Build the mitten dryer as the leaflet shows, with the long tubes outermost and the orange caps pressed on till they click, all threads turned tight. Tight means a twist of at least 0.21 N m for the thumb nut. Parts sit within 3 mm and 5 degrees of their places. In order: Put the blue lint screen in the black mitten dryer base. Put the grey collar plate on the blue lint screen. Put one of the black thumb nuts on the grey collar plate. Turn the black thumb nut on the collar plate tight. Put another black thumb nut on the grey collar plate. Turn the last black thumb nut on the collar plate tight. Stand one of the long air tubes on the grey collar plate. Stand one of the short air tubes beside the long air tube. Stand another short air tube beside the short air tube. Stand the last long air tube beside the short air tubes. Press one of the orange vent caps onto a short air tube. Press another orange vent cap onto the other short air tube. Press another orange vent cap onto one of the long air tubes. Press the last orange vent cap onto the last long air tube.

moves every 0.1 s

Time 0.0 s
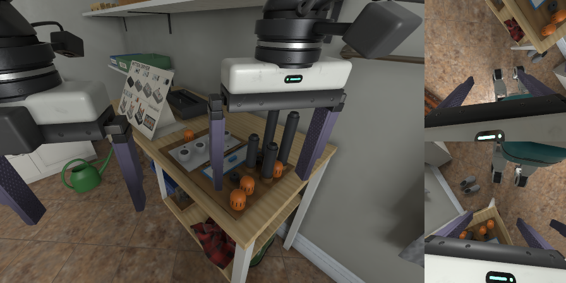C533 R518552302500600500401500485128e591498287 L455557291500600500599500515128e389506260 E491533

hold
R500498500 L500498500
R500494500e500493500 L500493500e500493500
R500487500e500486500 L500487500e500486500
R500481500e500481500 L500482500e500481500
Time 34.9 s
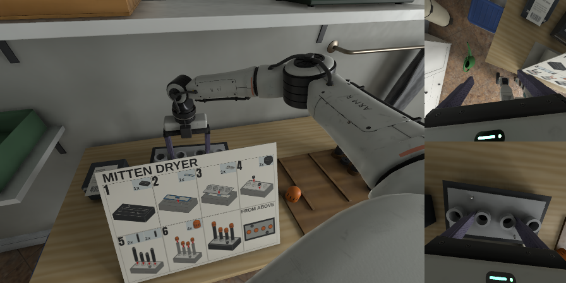C542 R479623363502600499599499510118e545537334 L402577261500600500573500568128e374521192 E468542

hold
hold
R500498499
R500489500
R503480500500501500460
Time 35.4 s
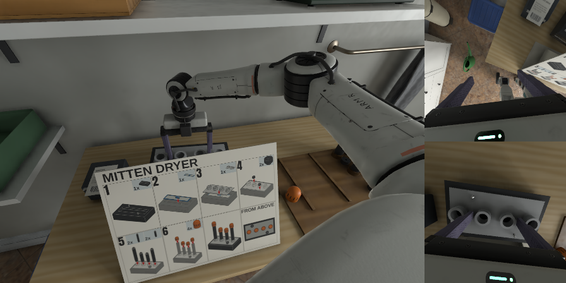C542 R479621363501600499599499510127e545537334 L402577261500600500573500568128e374521192 E468542

R516478498500503500460
R530481495499506500460
R544487493499508500500
R552493492498510499460e549491495
R555495492498511499460
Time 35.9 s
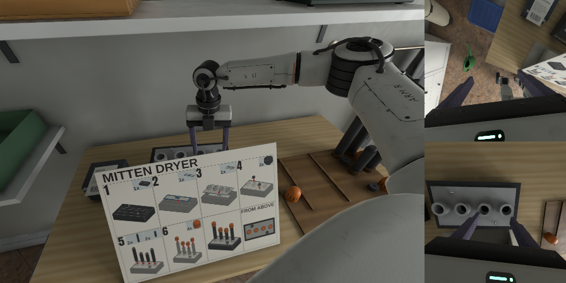C542 R500612359501600498600499496087e564531333 L402577261500600500573500568128e374521192 E468542

R555494492498511500460
R556495491498511500460
R556496492499511500500
R556498492499511499500
R556499492499511499500
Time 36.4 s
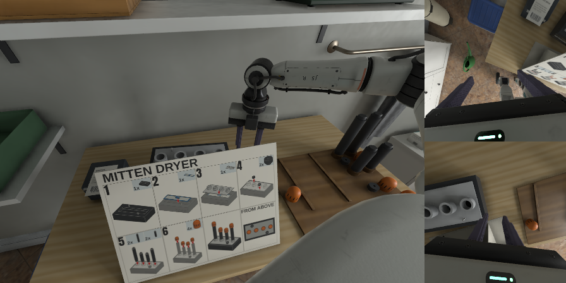C542 R530610355500600497597499476042e593532322 L402577261500600500573500568128e374521192 E468542

R555500492500511499500
R555500493501511499500
R555501493501511499500
R556503493501512499500
R556504493501512499500
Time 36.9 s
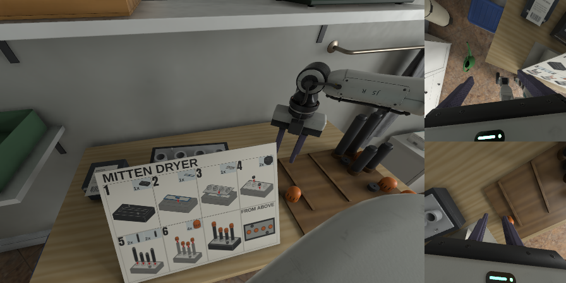C542 R561611351499600499589500455042e614538303 L402577261500600500573500568128e374521192 E468542

R556504492501512498500
R556504492502512498500e520516461
R555504492503512497500
R555504492504513497500
R557503491504513496500
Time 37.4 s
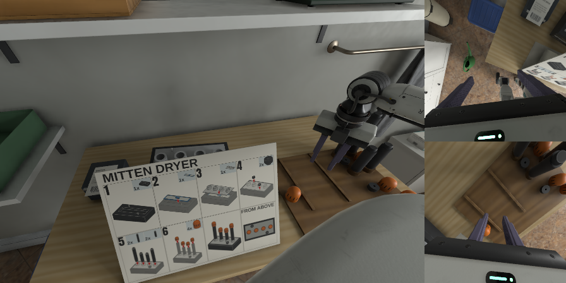C542 R591613346503600504576500435042e626546281 L402577261500600500573500568128e374521192 E468542

R557502490504514495500
R556501489505515494500e506510465
R556500487506515493500
R556500486506515492500
R553502487505515492500
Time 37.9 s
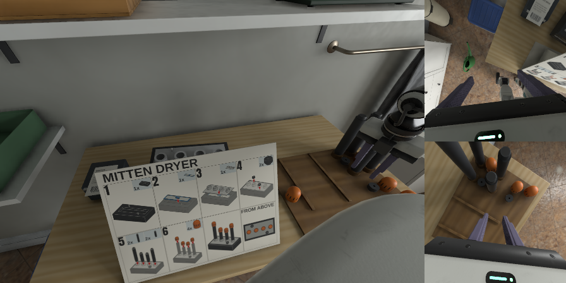C542 R622614339517598511555500417042e629550261 L402577261500600500573500568128e374521192 E468542

R546505490504513493500e500504479
R534512495503508495500
R523520500502504497500
R515525504
R512526505500500499500
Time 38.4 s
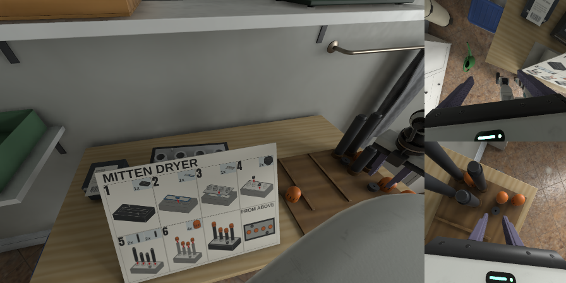C542 R637623338524596512546500411042e629551255 L402577261500600500573500568128e374521192 E468542

R510524505e499506506
R509520504
R506514503
R503508502
hold
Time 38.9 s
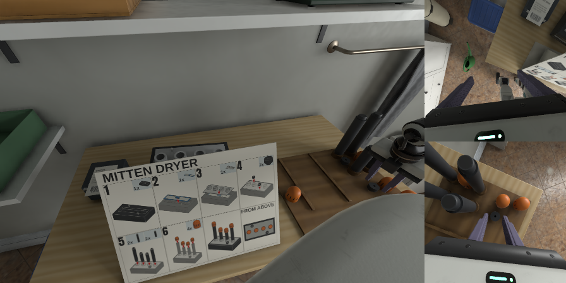C542 R640631340524596512546500411042e629552258 L402577261500600500573500568128e374521192 E468542

hold
hold
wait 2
R501506499
R501512500
R502513501
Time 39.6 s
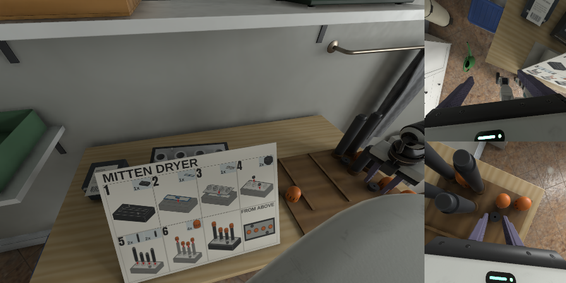C542 R640634340524596512546500411042e629553258 L402577261500600500573500568128e374521192 E468542

R502512501
R503511501
R503509501
R501505501
hold
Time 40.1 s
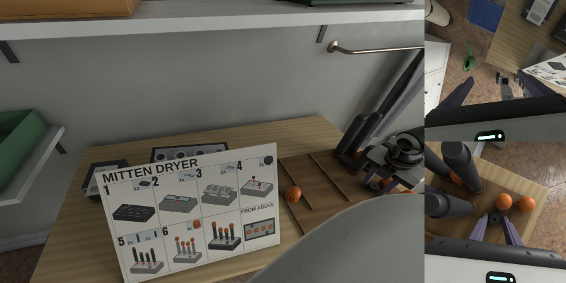C542 R641639340524596512546500411042e628553260 L402577261500600500573500568128e374521192 E468542

hold
R500500500500500500460
R501500500500500500460
R500500500500500500460
hold
R500500500500500500490
R500500500500500500490
R500499500500500500490
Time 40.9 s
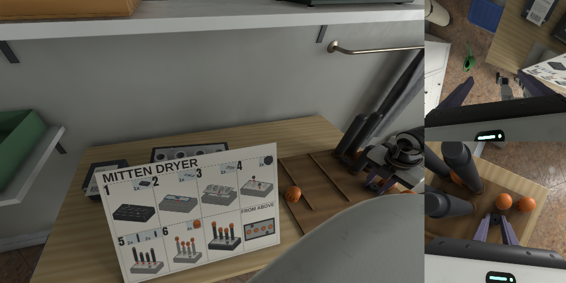C542 R641639340524596513546500411030e628553260 L402577261500600500573500568128e374521192 E468542

R498491499e500501497
R495482498e500501494
R493476496
R491473495
R489470495
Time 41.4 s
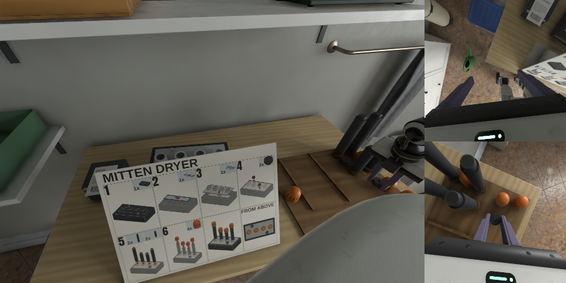C542 R638627339524596513546500411030e629552256 L402577261500600500573500568128e374521192 E468542

R486468494e501496493
R483468495499499500500e500499497
R479471498499497500500
R467479506500491500500
R456488514500486500500
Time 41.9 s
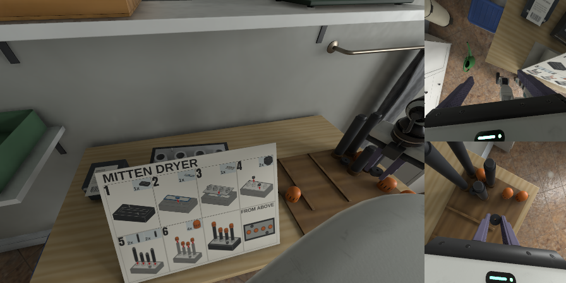C542 R624613339523596515554500416030e629550256 L402577261500600500573500568128e374521192 E468542

R451492519500483500500e500496524
R449495520499482501500e498498530
R448495521500481501500e497496531
R448495521500481501500e495493534
R448496519500481500500e494492534
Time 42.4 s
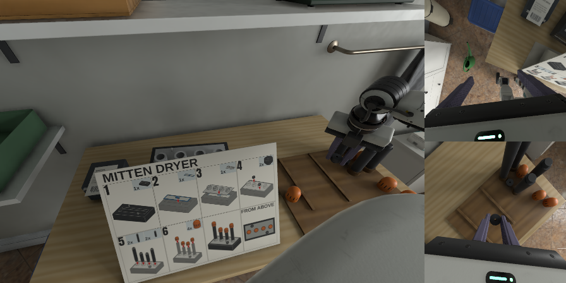C542 R597610350517596521580499439030e628547272 L402577261500600500573500568128e374521192 E468542

R449496518500481500500e492492534
R451496517500481501500e490492533
R452496516500481501500
R454498514500481501500
R455498512501482501500
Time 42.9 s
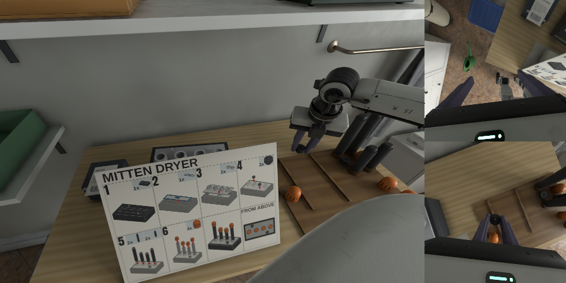C542 R570608359508596526596499471030e622542290 L402577261500600500573500568128e374521192 E468542

R457498510500482501500
R458498509500481501500
R460499508500481500500
R461500506500481500500
R462500505500481501500
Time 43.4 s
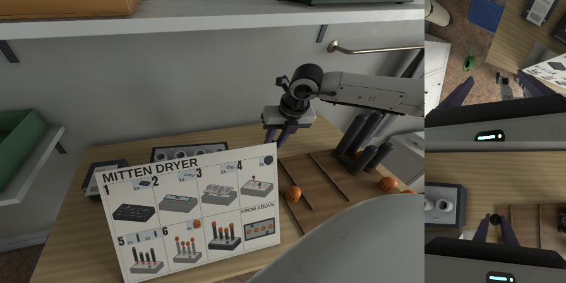C542 R548607363499596527600499507030e613538304 L402577261500600500573500568128e374521192 E468542

R463500504501481501500
R464500503501482501500e483492517
R464500502500482500500
R463501503500481500500
R463502503500481501500
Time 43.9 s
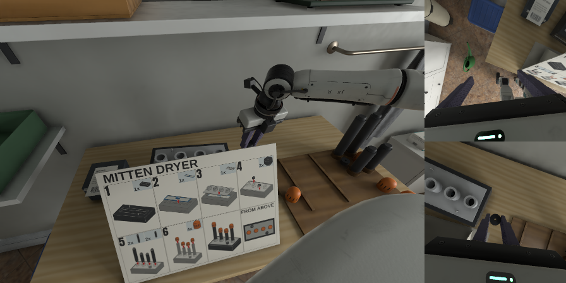C542 R528609365489596525591499541030e604535315 L402577261500600500573500568128e374521192 E468542

R462501504500481501500
R462501503500481500500e476494517
R461502504500482500500e474494517
R461502504500482501500e472495516
R461502504500481501500e472499515
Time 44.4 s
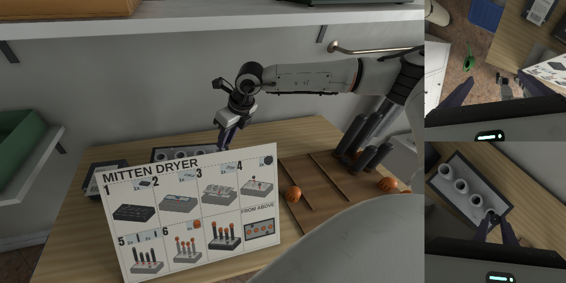C542 R507609367481596519571500570030e589532324 L402577261500600500573500568128e374521192 E468542

R460502505501481501500e470499514
R459503505501482500500e466500514
R458503506501482500500e466501512
R459503505500481501500
R459503506500481501500
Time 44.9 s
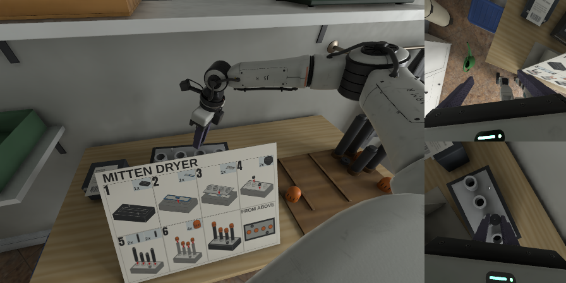C542 R484611370475596511542500591030e571532332 L402577261500600500573500568128e374521192 E468542

R458503506500481501500
R458503506501482500500
R460504506501482500500
R462504506501483501500
R471508504501487501500
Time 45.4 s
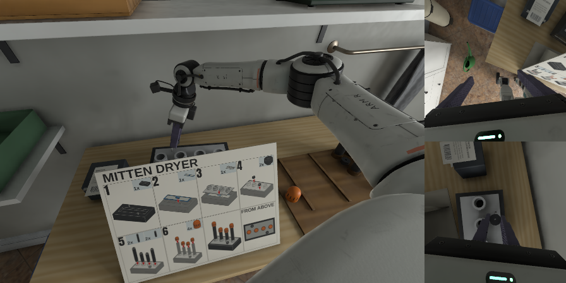C542 R463613373473596502510501599030e547537334 L402577261500600500573500568128e374521192 E468542

R482511502501492500500
R492509502501496500500
R497506501
R499503500
R500501500
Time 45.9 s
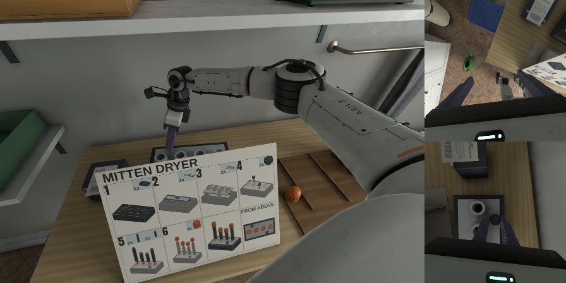C542 R459617373473596502505500600030e541540333 L402577261500600500573500568128e374521192 E468542

hold
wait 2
R501503500
R501506500
R501507500
R501507501
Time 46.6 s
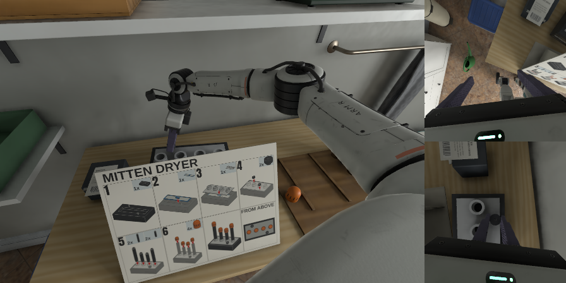C542 R460619373473596501505500600030e541541333 L402577261500600500573500568128e374521192 E468542

R500508500
R500508500
hold
hold
hold
R500502500500500500512
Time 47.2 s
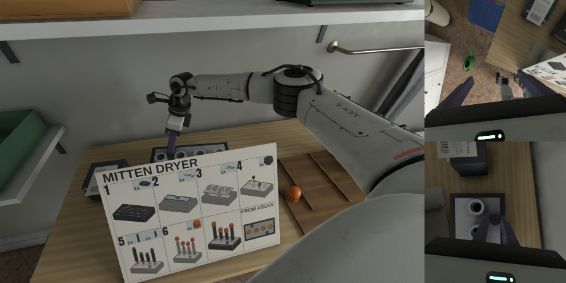C542 R460621374473596502505500600030e541542333 L402577261500600500573500568128e374521192 E468542

hold
hold
hold
hold
R500499500500500497500
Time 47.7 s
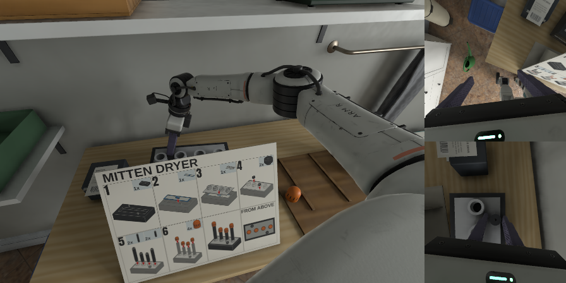C542 R460622374473596501505500600042e540543333 L402577261500600500573500568128e374521192 E468542

R501500500500500494500
R500500500499500491500
R501500500499500488500
R500500500500499487500
R500500500500499488500
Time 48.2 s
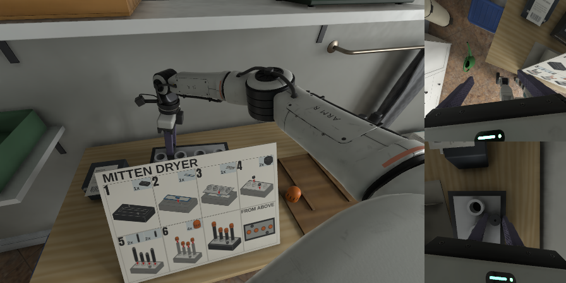C542 R460622373492600500504500600042e526542329 L402577261500600500573500568128e374521192 E468542

R501500500500500491500
R501500500500497494500
R501500500500481497500
R500500500501463499500
R500500500501455500500
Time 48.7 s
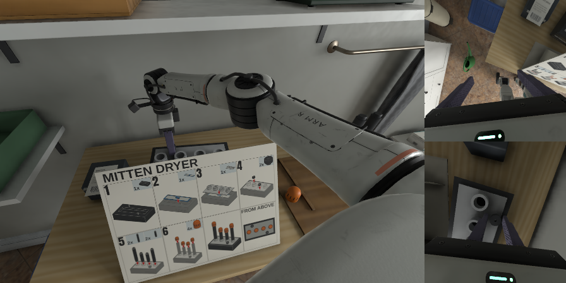C542 R460622373500600500467500595042e517543325 L402577261500600500573500568128e374521192 E468542

R500500501500454500500
R500500500500454500500
R500501500500454500500
R500500500500454500500
R500500499500454500500
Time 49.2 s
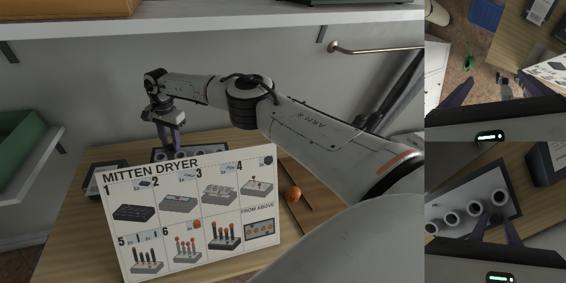C542 R460622373500600500407500536042e517544325 L402577261500600500573500568128e374521192 E468542

R500500500500453500500
R500500500500453500500
R500501500500454500500
R500500500500458500500
R500500500500473500500
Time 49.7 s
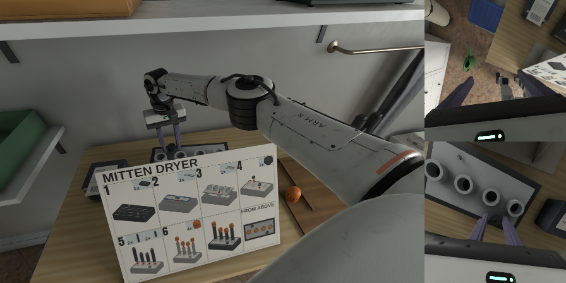C542 R460622373500600500410500457042e517544325 L402577261500600500573500568128e374521192 E468542

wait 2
R500500500500500500460
R500500500500500500460
R500500500500500500460
hold
R500500500500500500464
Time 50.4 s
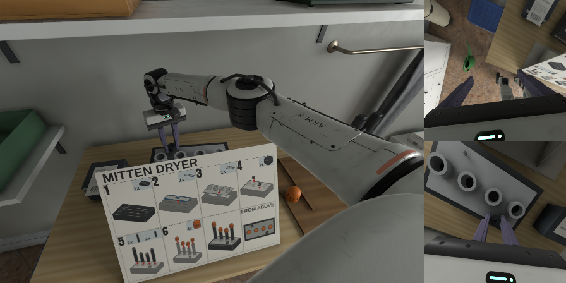C542 R460622373500600500412500453030e517544325 L402577261500600500573500568128e374521192 E468542

hold
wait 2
R500501500500504500500
R500501500500523500500
R500501500500542500500
R500501500500551500500
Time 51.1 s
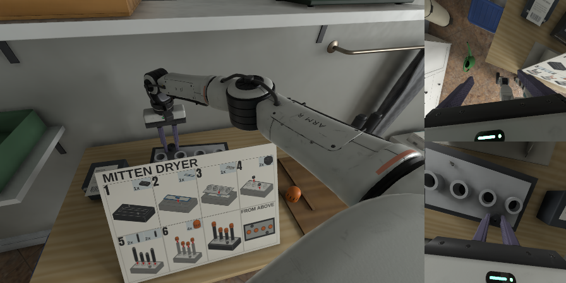C542 R460622373500600500401500484030e517544325 L402577261500600500573500568128e374521192 E468542

R500501500500553500500
R500501500500553499500
R500501500500553499500
R500501500500554500500
R500501500500554500500
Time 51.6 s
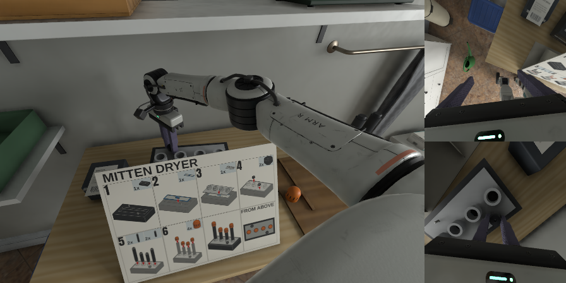C542 R460622374500600500434500575030e517544325 L402577261500600500573500568128e374521192 E468542

R500501500500553500500
R500501500500553500500
R500501500500553500500
R500501500500553500500e498497500
R500501500500553500500
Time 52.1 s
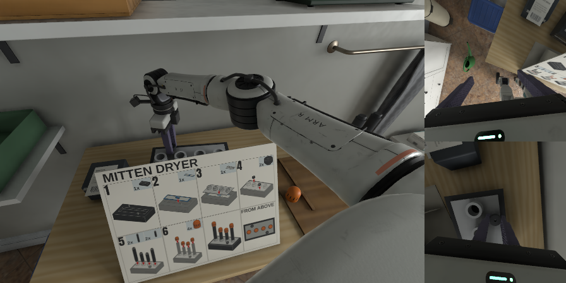C542 R460622374500600500527500596030e517543325 L402577261500600500573500568128e374521192 E468542

R500501500500553500500
R500501500499553500500
R500501500500554500500
R500501500500554500500
R500501500499553500500
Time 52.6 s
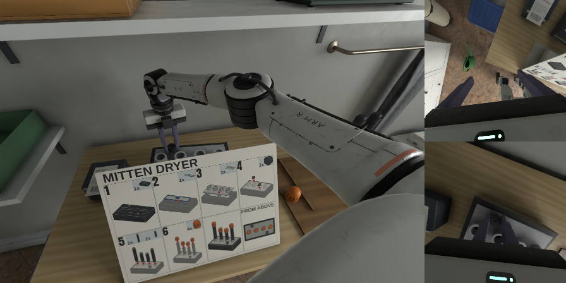C542 R460622374500600500596500529030e516543325 L402577261500600500573500568128e374521192 E468542

R500501500500553500500
R500501500500553500500
R500501500500553500500
R500501500500553500500
R500501500500553500500
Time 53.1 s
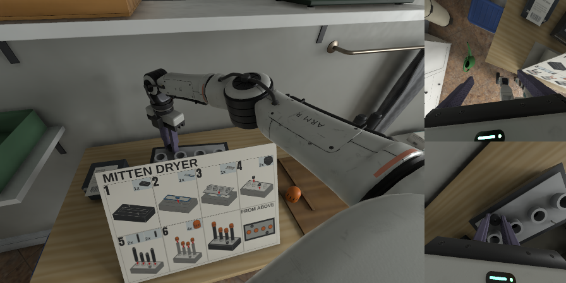C542 R460622374500600500576500435030e516543325 L402577261500600500573500568128e374521192 E468542

R500501500500553500500
R500501500500554500500
R500501500500554500500
R500501500500553500500
R500501500500549500500
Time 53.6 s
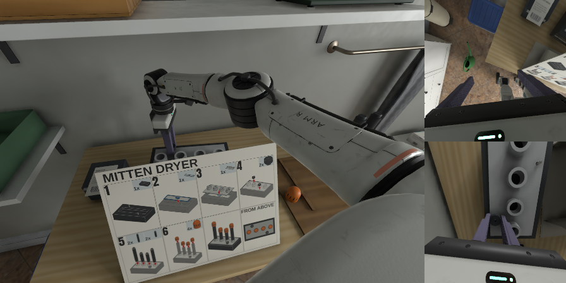C542 R460622374500600500496500400030e516542325 L402577261500600500573500568128e374521192 E468542

R500500500500531500500
R500500500500511500500
hold
hold
R500500500500500500511
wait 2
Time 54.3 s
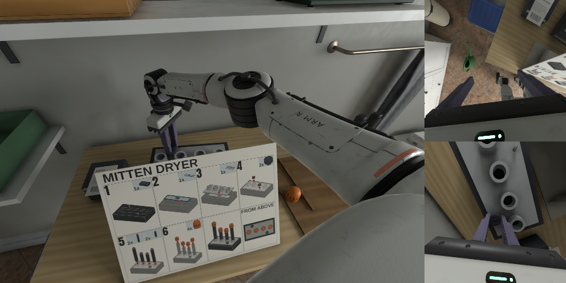C542 R460622373500600500459500409030e517542325 L402577261500600500573500568128e374521192 E468542

hold
hold
hold
R500500500500488500500
R500500500500466500500
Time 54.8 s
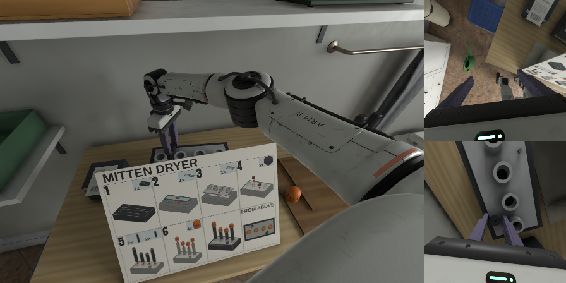C542 R460622373500600500473500404041e517542325 L402577261500600500573500568128e374521192 E468542

R500501500500451500500
R500500500500446500500
R499500500500445500500
R500500501500445500500
R500500500500445500500
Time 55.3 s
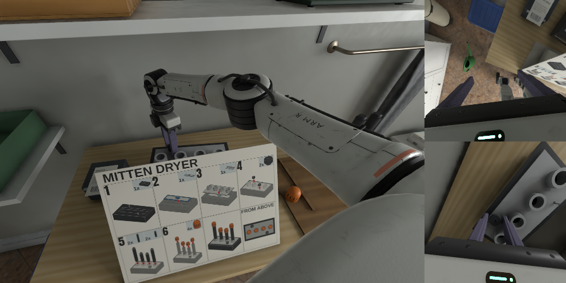C542 R460622374500600500567500426041e516543325 L402577261500600500573500568128e374521192 E468542

R500500500500446500500
R500500500500446500500
R500500500500445500500
R500500500500445500500
R500500500500446501500
